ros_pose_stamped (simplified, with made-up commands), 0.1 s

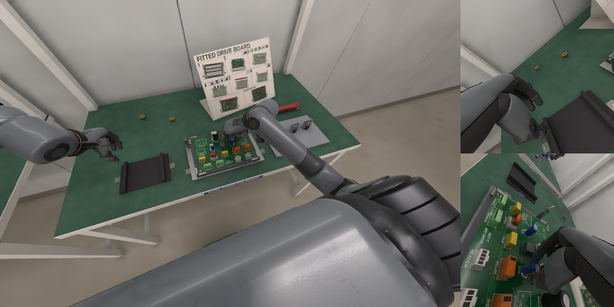R 521 -190 39, 18 -3 -98, 46 89 6, 4, tips 16 31 123, 25 59 125, 6 45 63, -14 43 57. L 527 229 149, 0 0 -100, -100 6 0, 35, tips 17 -21 124, 26 -72 125, 6 -72 125, -13 -40 66. Base. Head -21 56. Camera 116 -26 578, 52 -20 -83, -36 -93 0
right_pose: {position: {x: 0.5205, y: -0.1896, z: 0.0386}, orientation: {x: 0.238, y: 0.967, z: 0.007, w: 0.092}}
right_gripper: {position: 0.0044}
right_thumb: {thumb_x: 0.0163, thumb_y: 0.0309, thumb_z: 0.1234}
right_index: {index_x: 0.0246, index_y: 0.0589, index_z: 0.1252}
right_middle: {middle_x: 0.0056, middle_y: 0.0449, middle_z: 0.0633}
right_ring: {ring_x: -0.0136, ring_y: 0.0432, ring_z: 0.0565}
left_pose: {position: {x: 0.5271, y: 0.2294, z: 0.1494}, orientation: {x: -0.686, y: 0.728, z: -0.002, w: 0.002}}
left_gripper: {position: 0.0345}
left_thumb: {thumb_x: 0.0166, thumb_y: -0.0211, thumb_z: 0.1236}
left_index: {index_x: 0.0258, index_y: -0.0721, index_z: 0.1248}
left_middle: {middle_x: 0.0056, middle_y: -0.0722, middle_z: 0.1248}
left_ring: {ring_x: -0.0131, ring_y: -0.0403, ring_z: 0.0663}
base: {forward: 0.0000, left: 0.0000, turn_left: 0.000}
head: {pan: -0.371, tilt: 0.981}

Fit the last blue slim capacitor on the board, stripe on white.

right_pose: {position: {x: 0.5202, y: -0.1897, z: 0.0380}, orientation: {x: 0.238, y: 0.967, z: 0.007, w: 0.092}}
right_gripper: {position: 0.0073}
right_thumb: {thumb_x: 0.0161, thumb_y: 0.0282, thumb_z: 0.1235}
right_index: {index_x: 0.0246, index_y: 0.0606, index_z: 0.1254}
right_middle: {middle_x: 0.0056, middle_y: 0.0441, middle_z: 0.0639}
right_ring: {ring_x: -0.0135, ring_y: 0.0428, ring_z: 0.0564}
left_pose: {position: {x: 0.5272, y: 0.2294, z: 0.1495}, orientation: {x: -0.686, y: 0.728, z: -0.002, w: 0.002}}
left_thumb: {thumb_x: 0.0167, thumb_y: -0.0217, thumb_z: 0.1236}
left_index: {index_x: 0.0262, index_y: -0.0716, index_z: 0.1248}
left_middle: {middle_x: 0.0056, middle_y: -0.0714, middle_z: 0.1247}
left_ring: {ring_x: -0.0132, ring_y: -0.0403, ring_z: 0.0664}
base: {forward: 0.0000, left: -0.0001, turn_left: 0.000}
head: {pan: -0.370, tilt: 0.981}
